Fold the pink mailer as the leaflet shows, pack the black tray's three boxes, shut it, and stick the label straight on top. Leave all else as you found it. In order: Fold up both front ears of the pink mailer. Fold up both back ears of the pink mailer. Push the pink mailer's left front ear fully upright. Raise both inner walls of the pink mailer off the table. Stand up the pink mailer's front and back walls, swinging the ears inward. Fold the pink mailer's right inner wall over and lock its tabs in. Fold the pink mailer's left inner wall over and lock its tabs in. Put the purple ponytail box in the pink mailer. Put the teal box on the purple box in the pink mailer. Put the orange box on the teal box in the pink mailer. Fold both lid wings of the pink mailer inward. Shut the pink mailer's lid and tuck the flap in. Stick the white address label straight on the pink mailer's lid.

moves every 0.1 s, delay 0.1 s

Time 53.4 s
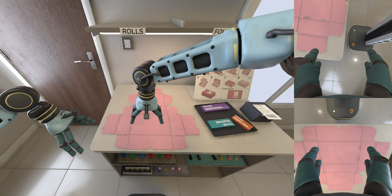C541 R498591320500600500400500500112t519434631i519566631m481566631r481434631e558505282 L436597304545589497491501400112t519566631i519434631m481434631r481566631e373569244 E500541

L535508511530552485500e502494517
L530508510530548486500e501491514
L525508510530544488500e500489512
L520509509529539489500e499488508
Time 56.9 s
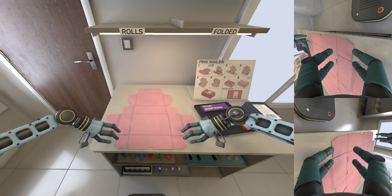C541 R552620313432573500427432501038t519474631i519528631m481528631r481472632e624555249 L455620313567575499425567501039t519527632i519472632m481472632r481528632e373566253 E500541

Rt500501500 Lt500498499r500498499
Rt500507499i500492498m500492498r500508498 Lt500493499i500508498m500508498r500492498
Rt500501499i500498499m500498499r500502499 Lt500499499i500502499m500502499r500498499
Rt500505499i500492498m500492498r500508498 Lt500495499i500508498m500508498r500492498
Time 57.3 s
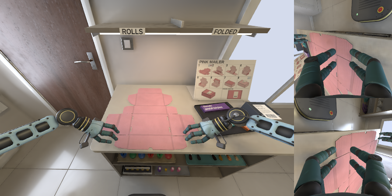C541 R553620312433574500426433501027t519479631i519522631m481522631r481478631e624555248 L455620313567575499425567500028t519522631i519478631m481478631r481522630e373566253 E500541

Rt500498501i500501501m500501501r500499501 Lt500501500i500499500m500499500r500501500
R500499499t500498501 L499500500r500501501
Ri500503501m500503501r500497501 Li500497501m500497501r500503501
R500499499501500500500t500499500
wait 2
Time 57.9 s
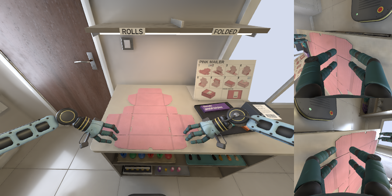C541 R553620312433574501426433501030t519477631i519523631m481523631r481477631e624555248 L455620313567575499425567500030t519523631i519477631m481477631r481523631e373566253 E500541

hold
R495508498 L503508499
R491516498 L506516498
R487516498 L509516498
R485510499 L509510499500500499500
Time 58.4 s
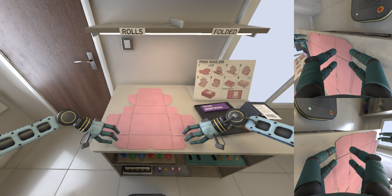C541 R551623312433574501426433500030t519477631i519523631m481523631r481477631e624555251 L456623313566575499425566500030t519523631i519477631m481477631r481523631e374567254 E500541

R480504501 L498504501
R475500503 L486500503
R479496503 L484495503
R485491502500500500500 L490491502
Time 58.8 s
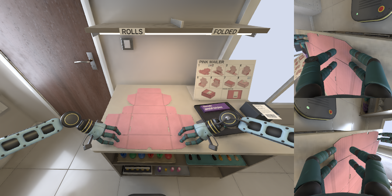C541 R545625313433574501426433500030t519476631i519523631m481523631r481476631e622554256 L454625314567574499426567501030t519523631i519477631m481477631r481523631e374567254 E500541

R490483501 L499483501
R491476499r500502500 L506476499t500499500
R486468499 L515468498t500499500i500502500m500502500r500498500
R477465499t500503499r500504499 L523465499t500495499i500507498m500507498r500492498
